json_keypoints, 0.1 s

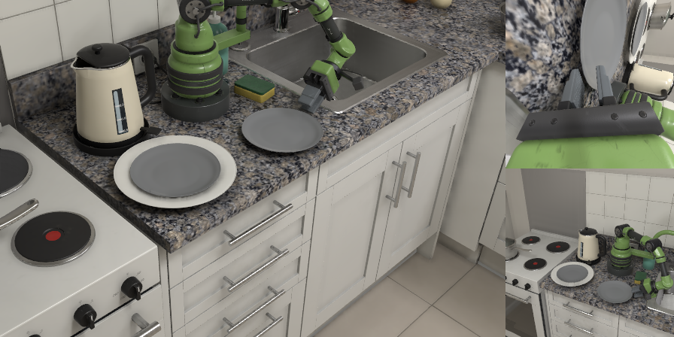R 235 172 39, 12 -84 -53, 8 -53 85, 22. Camera 1154 -957 886, -57 58 -59, 70 72 3
{"arm": {"points": [220.3, 272.8, 103.1, 233.1, 183.5, 21.2, 236.4, 161.3, 56.7]}}

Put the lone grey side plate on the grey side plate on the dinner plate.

{"arm": {"points": [221.7, 261.7, 85.3, 235.6, 168.6, 8.0, 238.7, 148.2, 44.5]}}
